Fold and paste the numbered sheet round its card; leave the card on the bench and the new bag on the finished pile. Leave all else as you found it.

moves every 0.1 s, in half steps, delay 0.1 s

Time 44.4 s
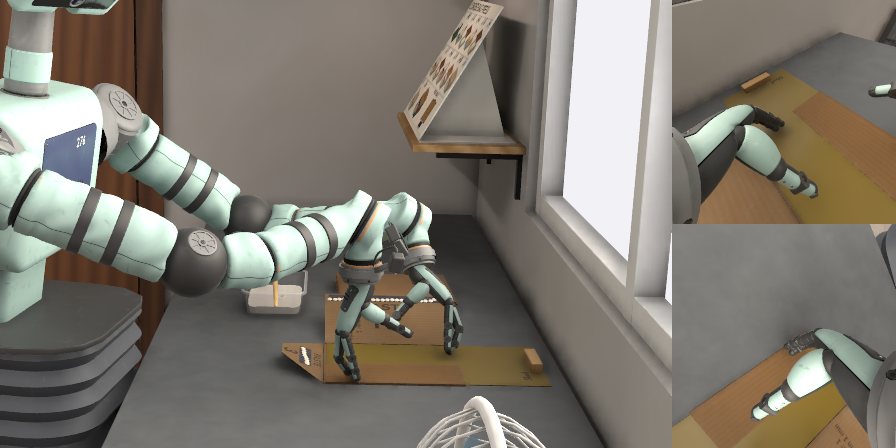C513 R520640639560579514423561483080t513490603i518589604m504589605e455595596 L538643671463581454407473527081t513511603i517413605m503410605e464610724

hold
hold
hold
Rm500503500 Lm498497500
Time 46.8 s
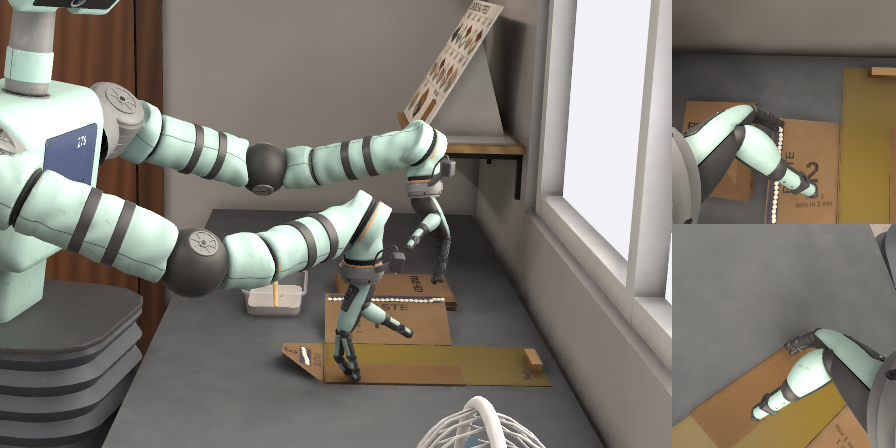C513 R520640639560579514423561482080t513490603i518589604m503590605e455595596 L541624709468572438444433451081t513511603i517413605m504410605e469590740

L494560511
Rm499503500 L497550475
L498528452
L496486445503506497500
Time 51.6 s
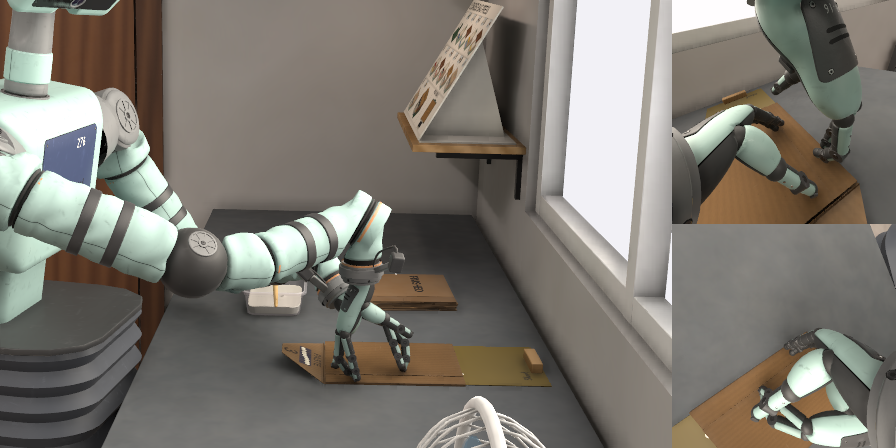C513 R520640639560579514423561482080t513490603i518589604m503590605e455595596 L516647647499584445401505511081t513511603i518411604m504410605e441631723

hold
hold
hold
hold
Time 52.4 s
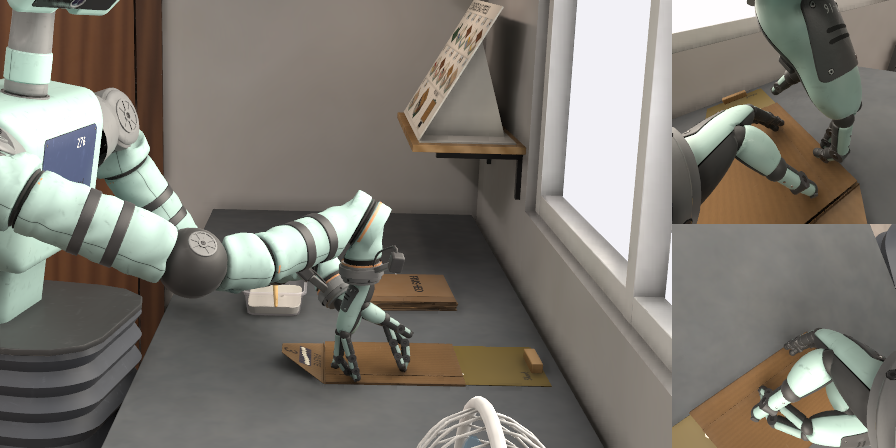C513 R520640639560579514423561482080t513490603i518589604m503590605e455595596 L516647647499584445401505511081t513511603i518411604m504410605e441631723

hold
R499500496507496501500 L521502499500498497500m498504501
R500500494514492503500 L547502496500496494500
R500500492517492503500 L562502498500496494500m498500500
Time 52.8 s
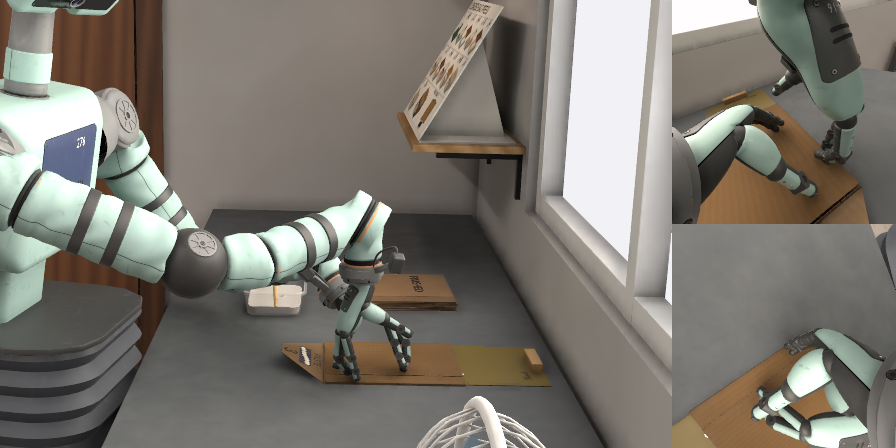C513 R520640639559579516423561483080t513490603i518589604m504590605e455595595 L518647647500583445401507510081t513511603i518411604m503414606e442631722

R500500494516494502500 L569500499497496494500m498497500
R500500497508496500500 L571498500497496494500t499498501m498496500
L571496500497498494500t497497501
L572496502497498491500t496495502m501498500
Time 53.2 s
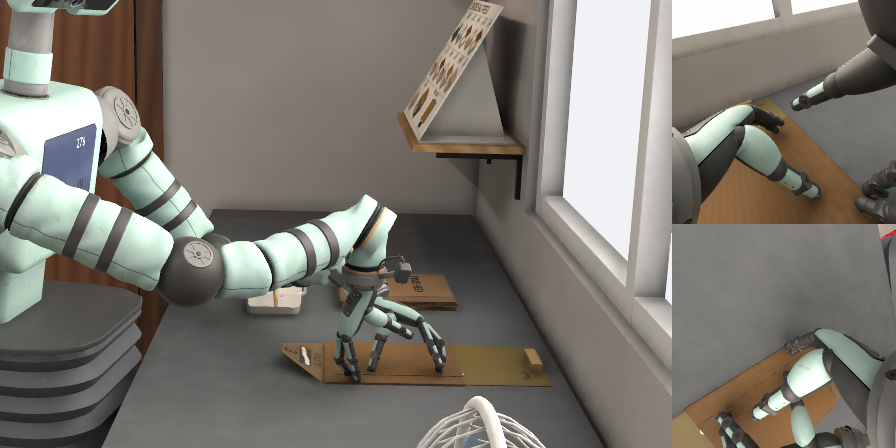C513 R520641639557578526423562486080t513490603i518589604m504590605e454597592 L531647646505583444401511508081t515514602i518411604m502413606e450626718

R494496497499500499500 L571494503497496491500m502499499
R483476489490506493500 L569494502497496491500t496493502m502499499
R466456483483514489500 L571496500497496491500t495493502
R436452495486520483500m500498501e498502452 L562496500497496491500t495493502
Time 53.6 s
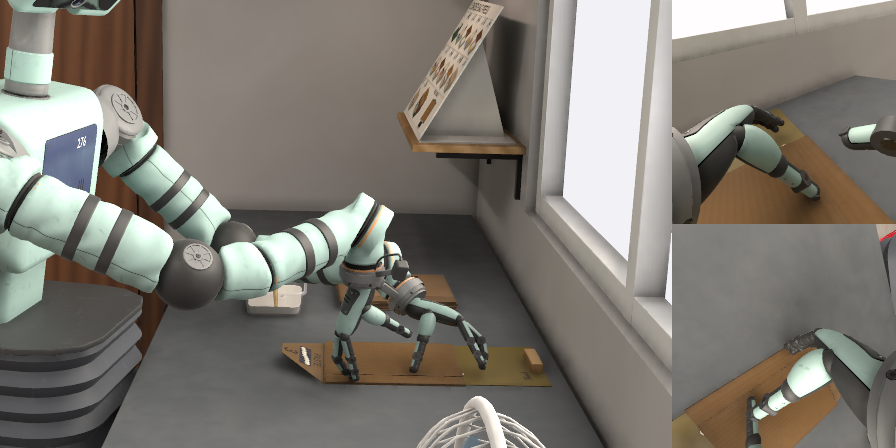C513 R519639638559577523424563485080t513490603i518589604m503593605e454598590 L549646647510581442402516506081t515513602i518411604m503411605e459619713

R409460514493522482500m500497501e496498445 L552496502499498493500t494493502
R394474523497524483500 L531498500500498494500t494493502
R394482532502522484500 Lt494493502
R408496546502518487500m500499500 L500500500
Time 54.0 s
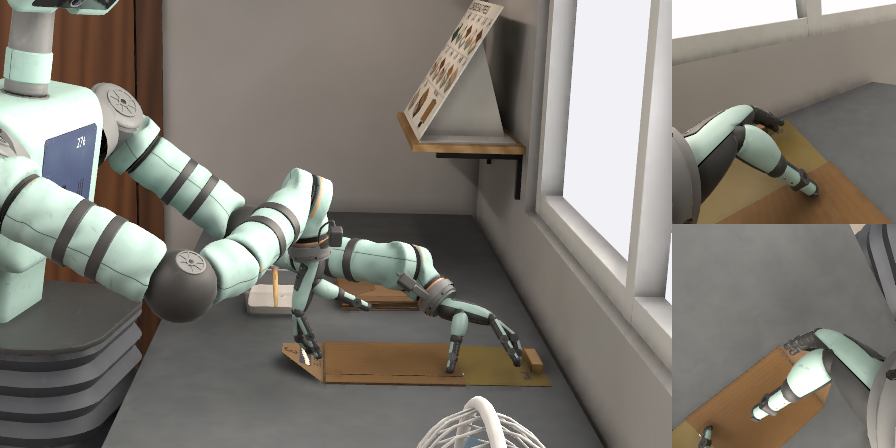C513 R502630639572569507431572492080t513490603i518589604m503591605e453598579 L560646647513579441402520504081t514512603i518411604m503410605e466611708

R427512557501512493500
R449524565e494518551
R470532563500502500500e490524558 Lt494494501
R501530547
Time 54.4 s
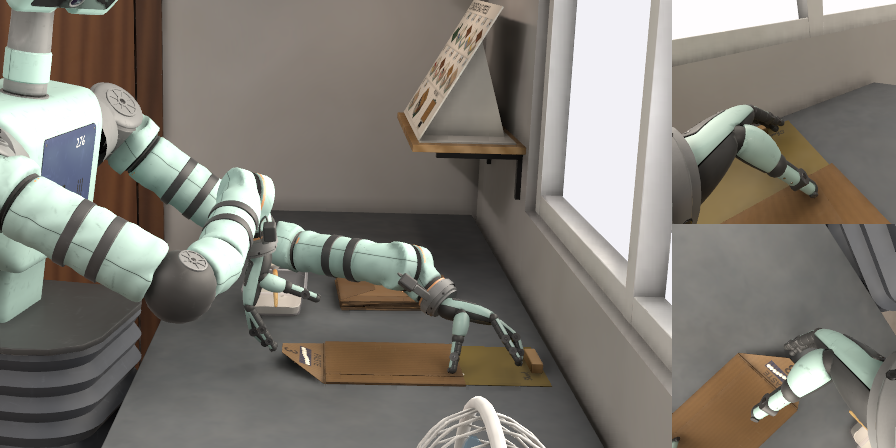C513 R486633650577564501436577499080t513490603i518589604m503590605e453600585 L560646647514579441402520504081t514511603i518411604m503410605e466611708

R528520526
R544496510501500501500
R548474500501504501500
R551458498501508504500
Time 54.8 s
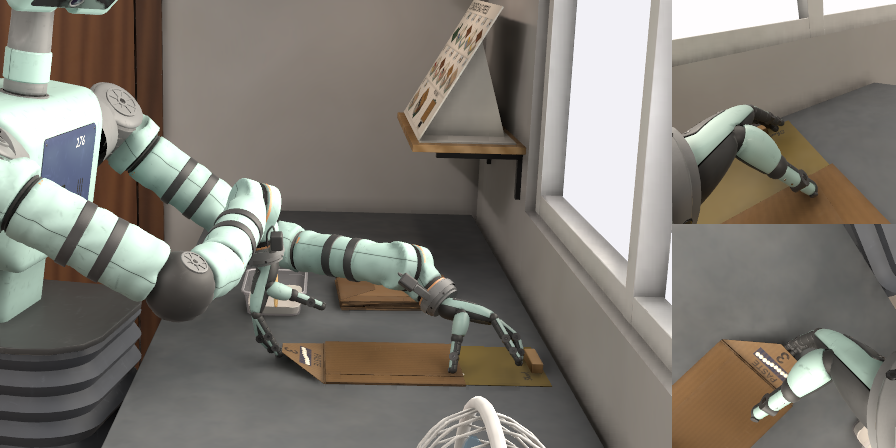C513 R491637658576565500435576499080t513490603i518589604m503590605e452601593 L560645647514579441402520504081t513511603i518411604m503410605e466611708

R555454496500512506500 L497502500t494494501
R561468496501514507500
R566486496501518507500
R561506496501520507500
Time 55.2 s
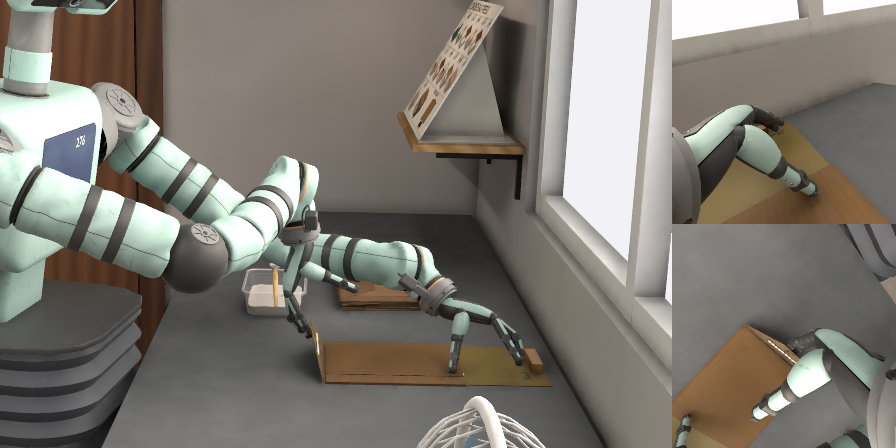C513 R503629657573568494432573506080t513490603i518589604m503590605e456593598 L560645647514579441402520504081t513510603i518411604m503410605e466611708

R552524496501518507500e504472541
R534534495501516507500e503474531 Lt493494501
R517536494503512506500e500484523
R506530497e498494513
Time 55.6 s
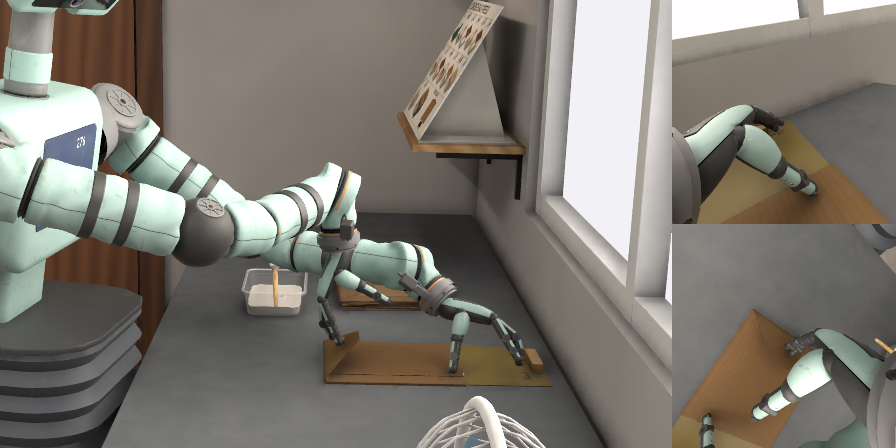C513 R514634656566573484429568516080t513490603i518589604m503590605e456587607 L560645647514579441402520504081t514510603i518411604m503410605e466611708

R500524497e500502506
R497512497500500500500e500502503
R499502499 Lt493495500
hold
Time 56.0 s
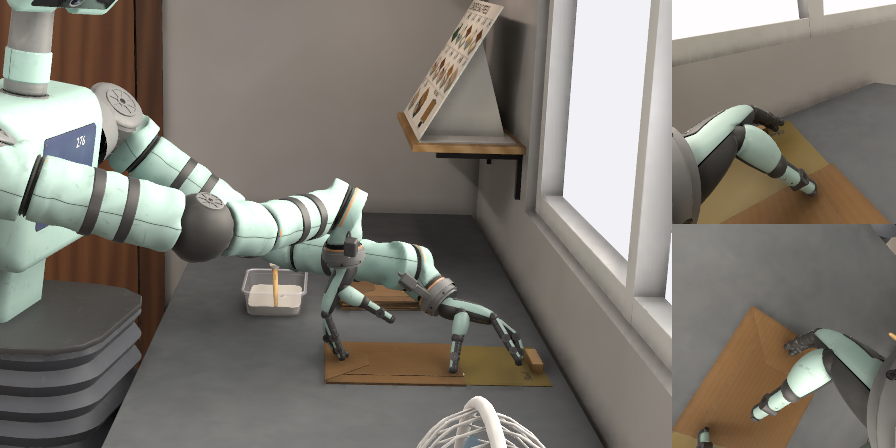C513 R515639656565574484428567518080t513490603i518589604m503588605e456586608 L560645647514579441402520504081t513510604i518411604m503410605e466611708

Rm500503500 Lt493496500
hold
Rm500504499 Lt493496500
hold
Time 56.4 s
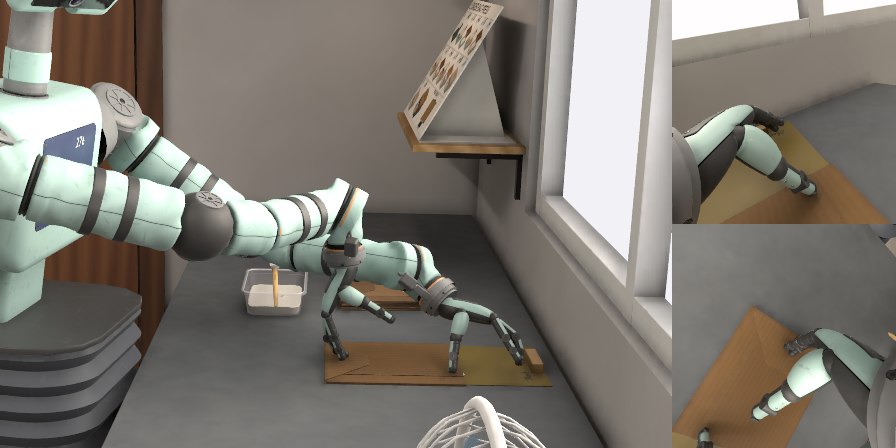C513 R515639656565574484428567518080t513490603i518589604m504588606e456586608 L560645647514579441402520504081t513510603i518411604m503410605e466611708

Ri500501499
Rm500505499
Lt493495500
Ri500501500
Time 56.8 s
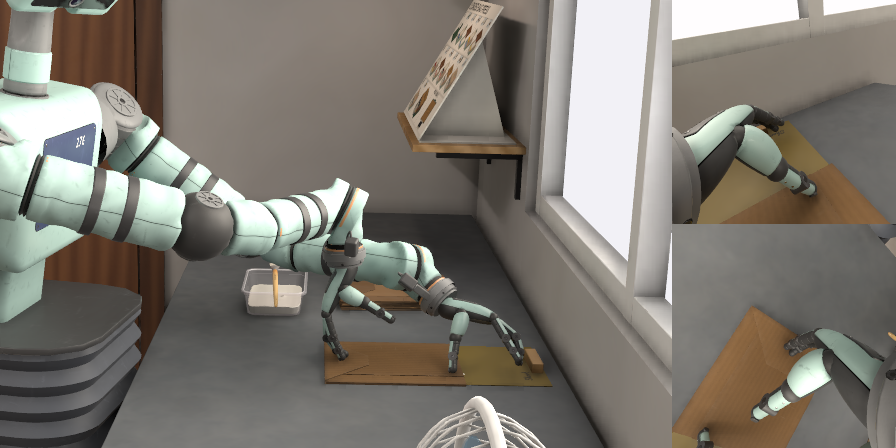C513 R515639656565575484428567518080t513489603i518589604m504588605e456586608 L560645647514579441402520504081t513510603i518411604m503410605e466611708

Rm500505499
Lt492495499
Rm500506499
hold
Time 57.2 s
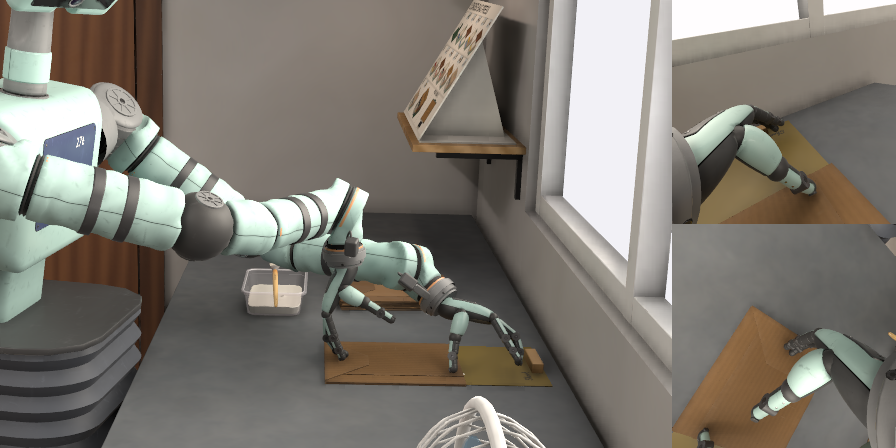C513 R515639656565574484428567518080t513489603i518589604m504588605e456586609 L560645647514579441402520504081t513509603i518411604m503410605e466611708

Ri499501499 Lt494497500
Lt496496501
Lt497496501
Rm500507500 Lt496497500
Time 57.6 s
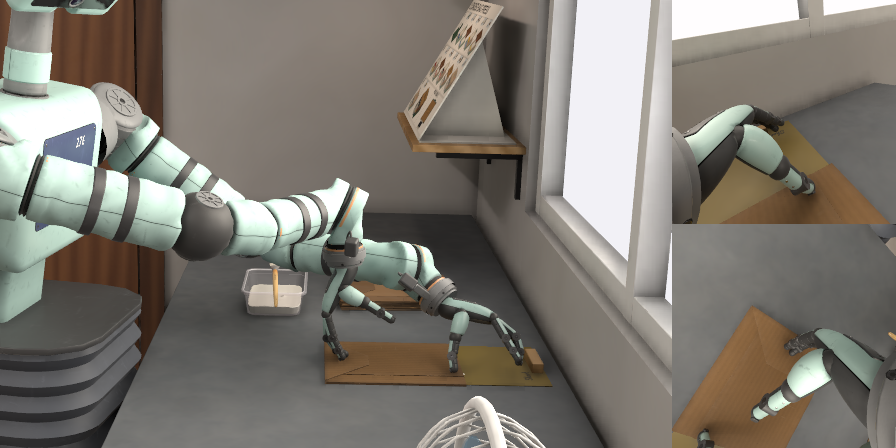C513 R515639656565574484428567518080t513489603i518589604m504589605e456586608 L560645647514579441402520504081t512508603i518411604m503410605e466611708

hold
Ri500499500 Lt496497500
Ri501499501m499508499 Lt497497500
hold
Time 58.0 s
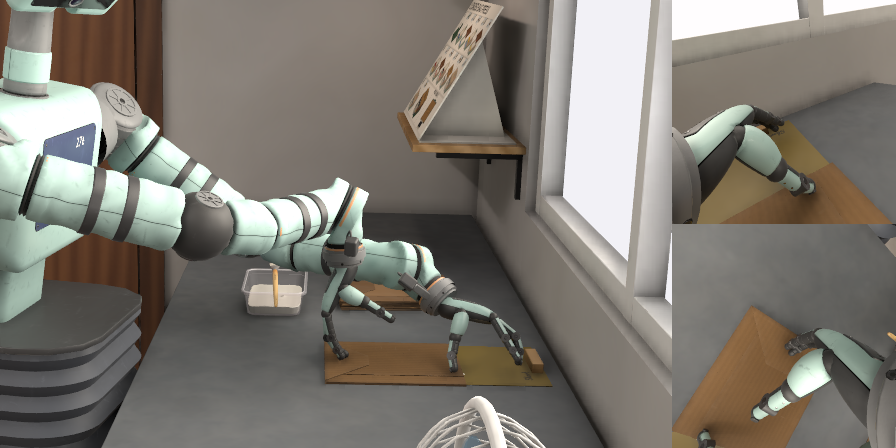C513 R515639656565574484428567518080t513489603i517589603m504588606e456586608 L560645647514579441402520504081t513508603i518411604m503410605e466611708

Rm499508498
hold
hold
Rm499509498
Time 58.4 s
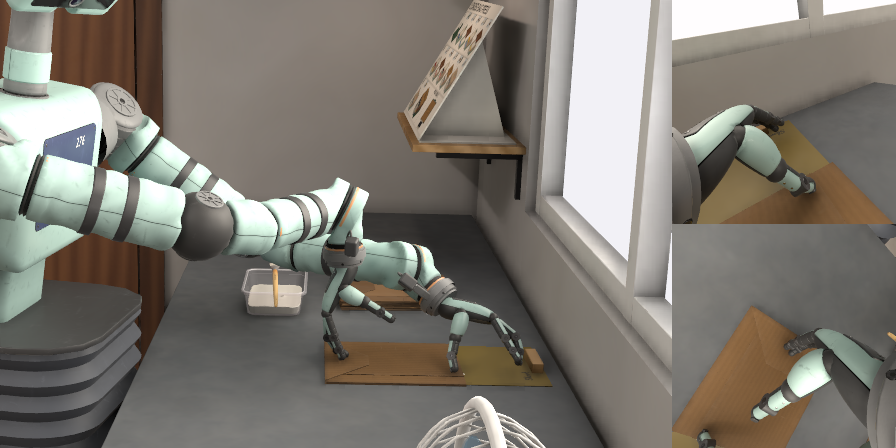C513 R515639656565575484428567518080t513489603i518589604m504589606e456586608 L560645647514579441402520504081t513508603i518411604m503410605e466611708

hold
hold
hold
hold
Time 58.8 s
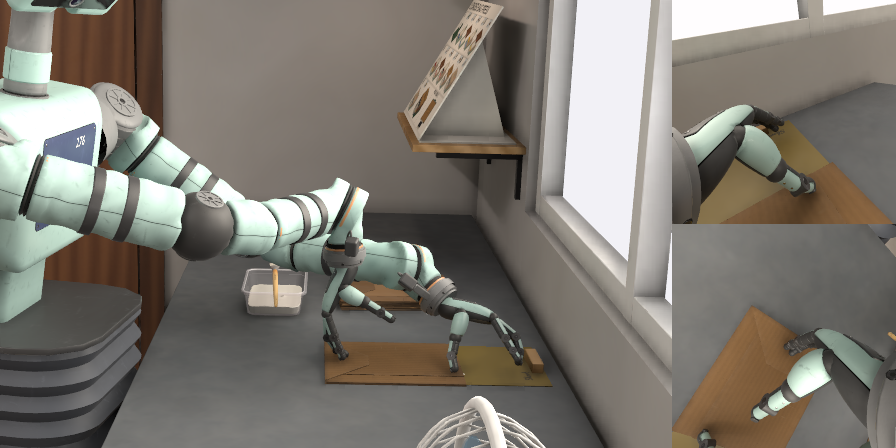C513 R515639656565574484428567518080t513489603i518589604m504589606e456586608 L560645647514579441402520504081t513508603i518411604m503410605e466611708

Rm499510498
hold
hold
Rm498510497
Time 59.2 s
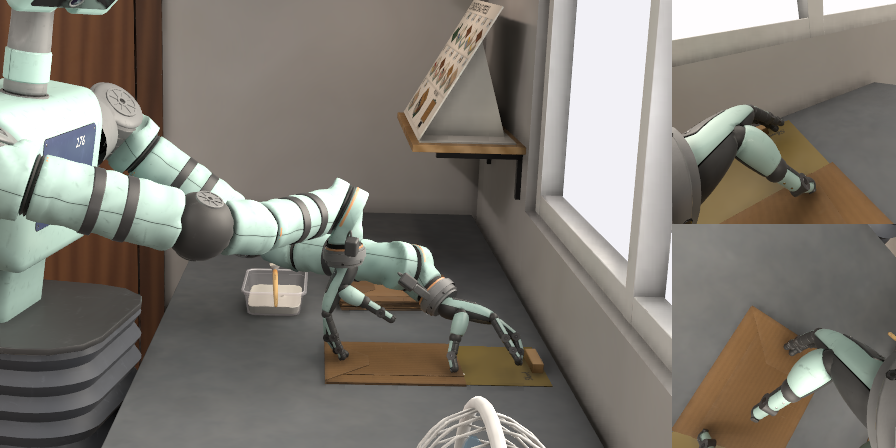C513 R515639656565574484428567518080t513489603i518589604m504589606e456586608 L560645647514579441402520504081t513508603i518411604m503410605e466611708

hold
hold
Rm499510498
hold
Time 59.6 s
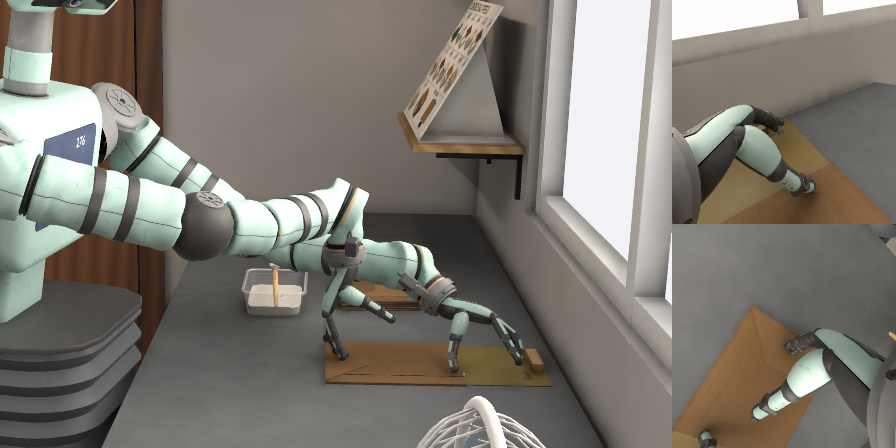C513 R515639656565574484428567518080t513489603i518589604m503589605e456586608 L560645647514580441402520504081t513508603i518411604m503410605e466611708

hold
Rm499511498
hold
hold
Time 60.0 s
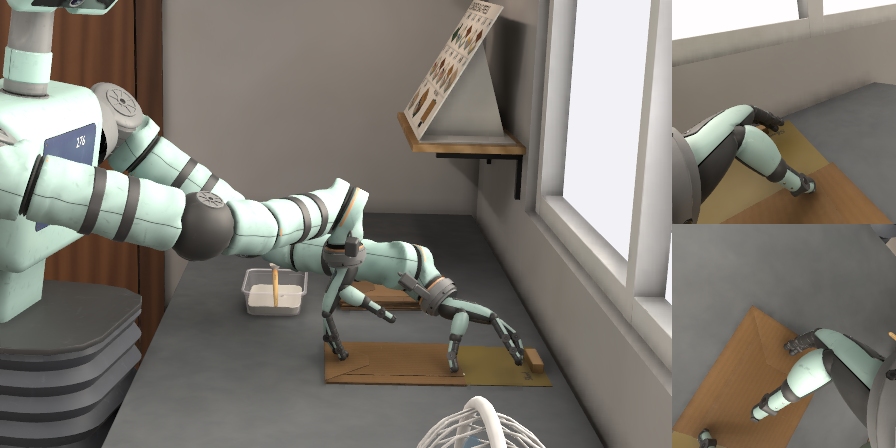C513 R515639656565574484428567518080t513489603i518589604m503589605e456586608 L560645647514579441402520504081t513508603i518411604m503410605e466611708

hold
hold
hold
hold
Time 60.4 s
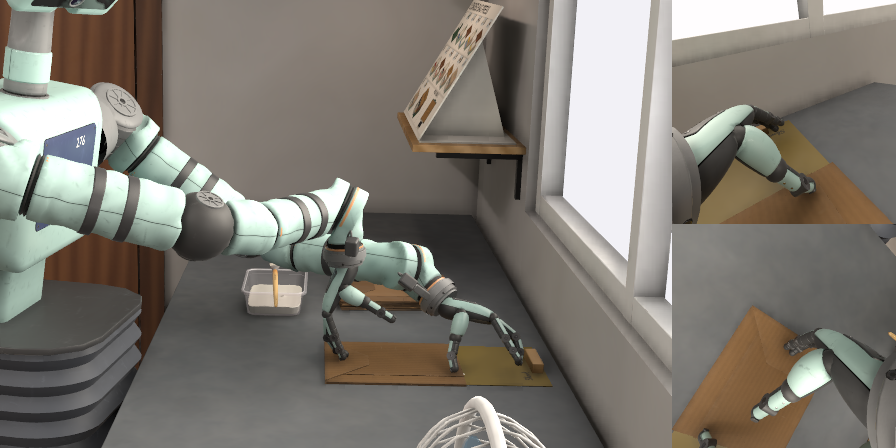C513 R515639656565574484428567518080t513489603i518589604m503589605e456586608 L560645647514579441402520504081t513508603i518411604m503410605e466611708

hold
hold
hold
Rm499511498
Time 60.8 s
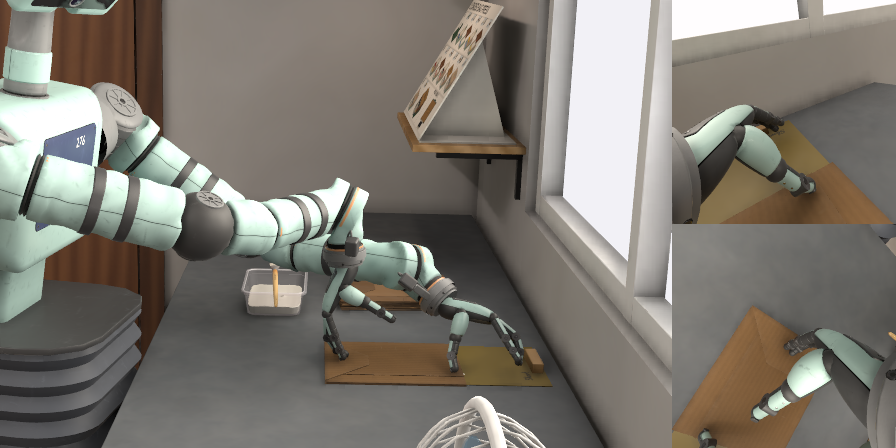C513 R515639656565574484428567518080t513489603i518589604m503589605e456586608 L560645647514579441402520504081t513508603i518411604m503410605e466611708

hold
Rm499512498
hold
hold
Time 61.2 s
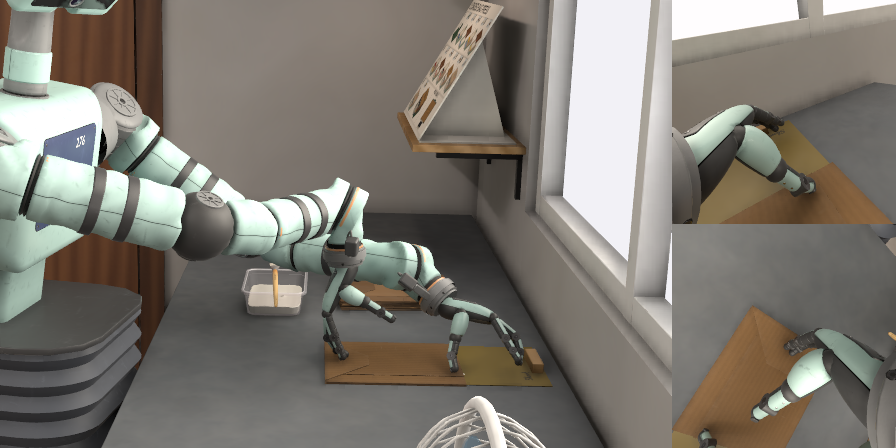C513 R515639656565574484428567518080t513489603i518589604m503589605e456586608 L560645647514579441402520504081t513508603i518411604m503410605e466611708

Rm499512497
hold
hold
hold
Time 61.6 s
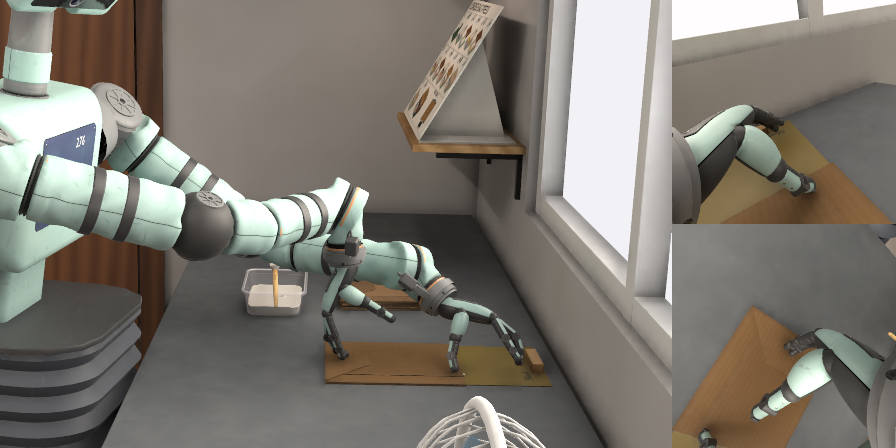C513 R515639656565574484428567518080t513489603i518589604m503589606e456586608 L560645647514579441402520504081t513507603i518411604m503410605e466611708

hold
hold
hold
Rm499513496
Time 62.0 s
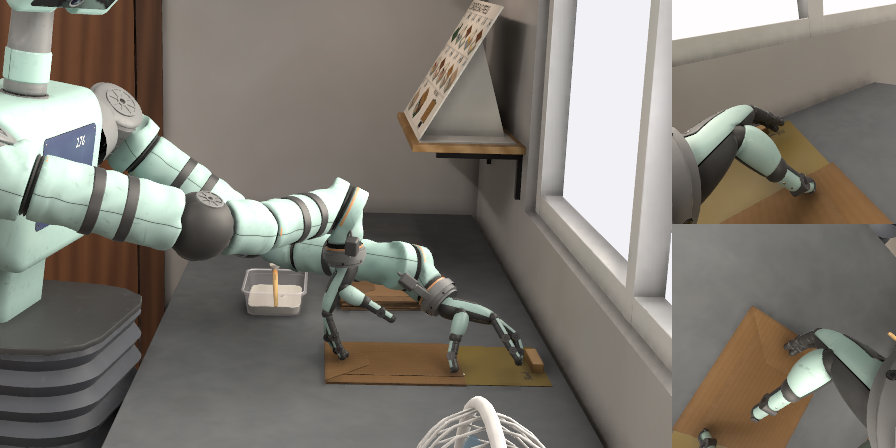C513 R515639656565574484428567518080t513489603i518589604m503589606e456586608 L560645647514579441402520504081t513507603i518411604m503410605e466611708

hold
hold
hold
hold
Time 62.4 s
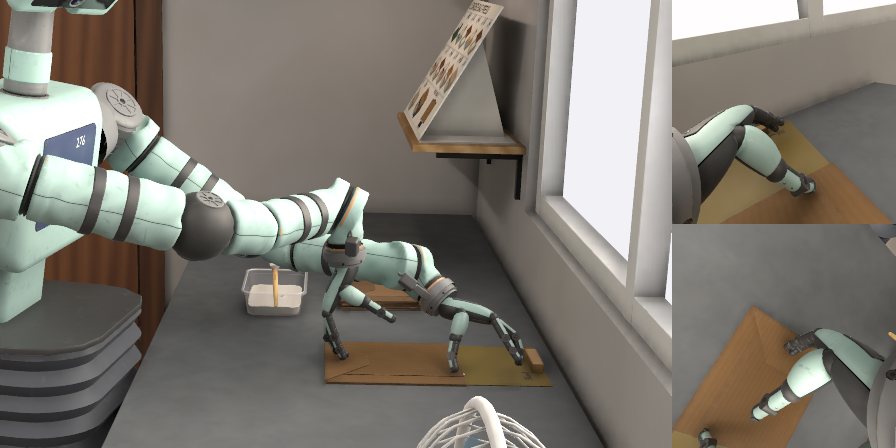C513 R515639656565574484428567518080t513489603i518589604m503589605e456586608 L560645647514579441402520504081t514508603i518411604m503410605e466611708

hold
hold
hold
hold
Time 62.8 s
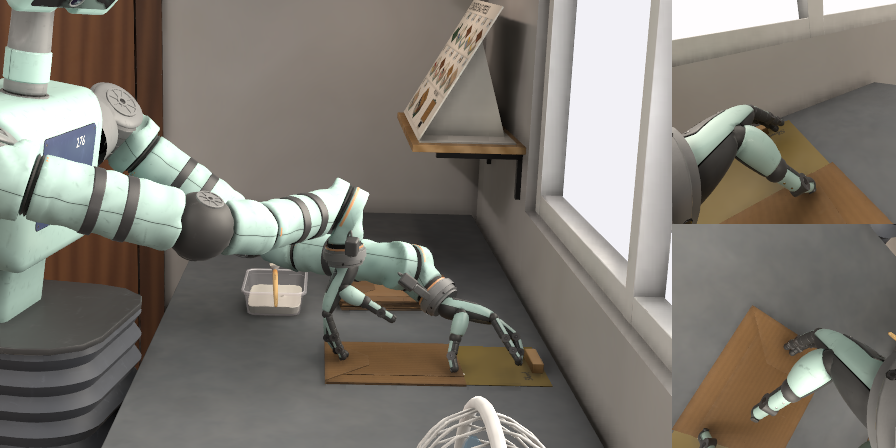C513 R515639656565574484428567518080t513489603i518589604m503589605e456586608 L560645647514579441402520504081t514508603i518411604m503410605e466611708

hold
hold
hold
hold
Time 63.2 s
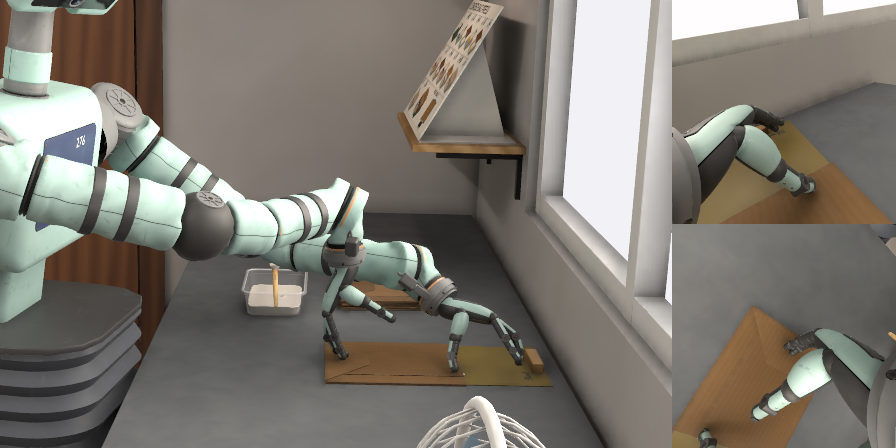C513 R515639656565574484428567518080t513489603i518589604m503589605e456586608 L560645647514579441402520504081t514508603i518411604m503410605e466611708

hold
hold
hold
Rm500513497
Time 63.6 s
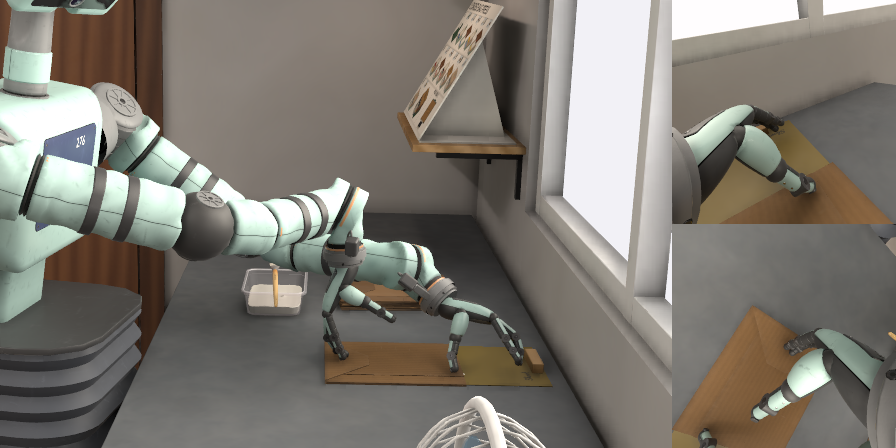C513 R515639656565574484428567518080t513489603i518589604m503589605e456586608 L560645647514579441402520504081t514508603i518411604m503410605e466611708

hold
hold
hold
hold
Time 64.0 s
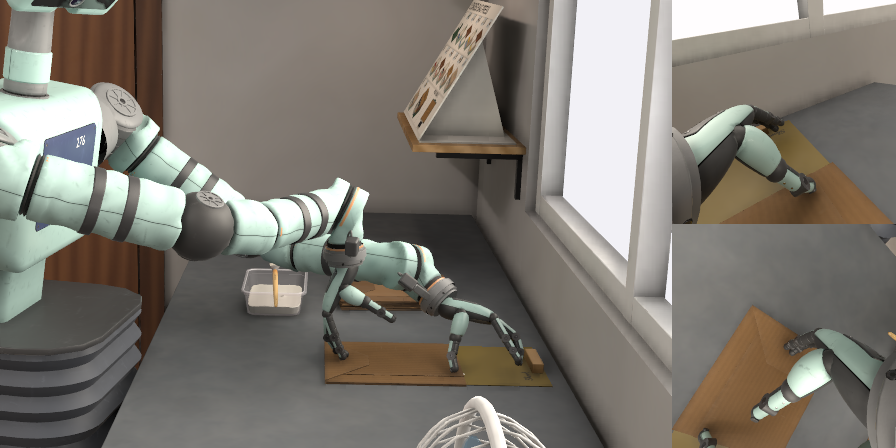C513 R515639656565574484428567518080t513489603i518589604m504590605e456586608 L560645647514579441402520504081t514508603i518411604m503410605e466611708

hold
hold
hold
hold
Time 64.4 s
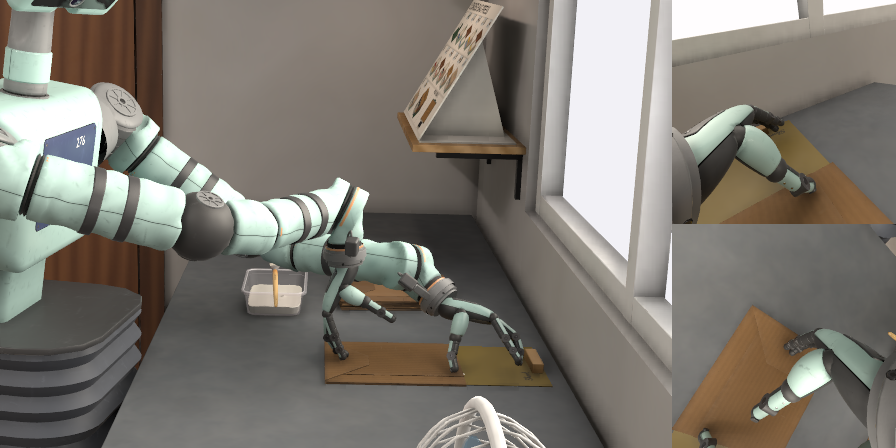C513 R515639656565574484428567518080t513489603i518589604m504590605e456586608 L560645647514579441402520504081t514508603i518411604m503410605e466611708

Rm499513496
hold
hold
Rm499513497
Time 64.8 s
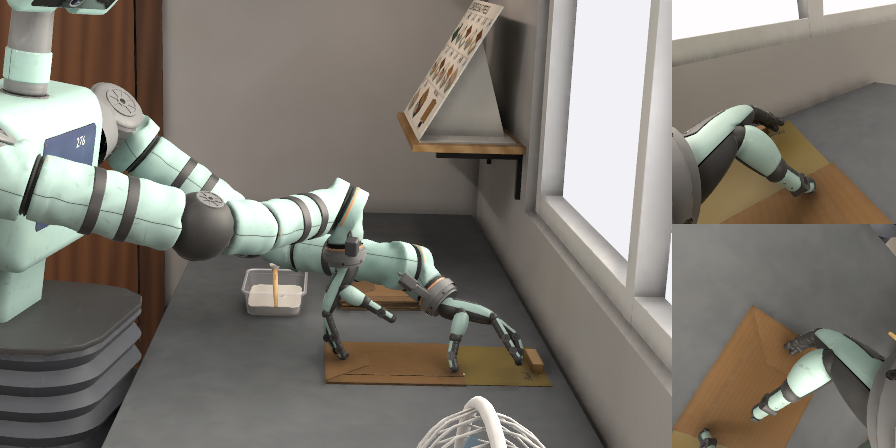C513 R515639656565574484428567518080t513489603i518589604m504590605e456586608 L560645647514579441402520504081t514508603i518411604m503410605e466611708

hold
hold
hold
hold
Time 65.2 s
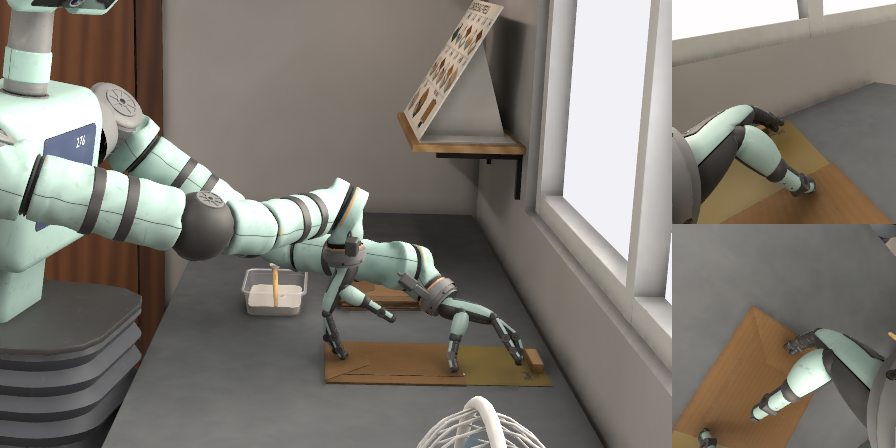C513 R515639656565574484428567518080t513489603i518589604m503590605e456586608 L560645647514579441402520504081t514508603i518411604m503410605e466611708

hold
hold
hold
hold
